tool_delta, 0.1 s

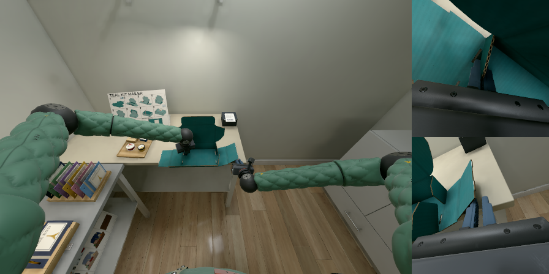R 196 697 543, -4 37 93, 99 13 -1, 9. L -138 726 630, -11 96 24, 92 1 40, 2. Base. Head 0 42. Camera 1543, 0 68 74, 100 0 0

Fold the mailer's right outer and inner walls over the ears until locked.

R515489493505513515507 L495498509501500500498 B500500500 E501500
